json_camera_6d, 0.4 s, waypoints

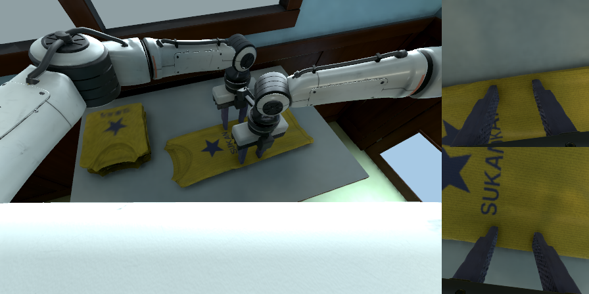R 94 31 530, 0 50 87, 94 -30 17, 52. L 45 -86 600, 1 50 87, 94 -30 16, 50. Base. Head 0 60. Camera 1256, 0 -50 -87
{"right": {"position": [0.094, 0.031, 0.530], "rotation": [-0.341, -0.816, 0.467, 0.940, -0.296, 0.168], "gripper": 0.052}, "left": {"position": [0.045, -0.086, 0.600], "rotation": [-0.341, -0.815, 0.469, 0.940, -0.299, 0.164], "gripper": 0.050}, "base": [0.000, 0.000, 0.000], "head": [-0.002, 1.050]}

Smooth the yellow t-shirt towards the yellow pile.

{"right": {"position": [0.094, 0.033, 0.532], "rotation": [-0.341, -0.816, 0.467, 0.940, -0.296, 0.169], "gripper": 0.052}, "left": {"position": [0.045, -0.083, 0.605], "rotation": [-0.341, -0.815, 0.469, 0.940, -0.299, 0.164], "gripper": 0.050}, "base": [0.000, 0.000, 0.000], "head": [-0.002, 1.049]}
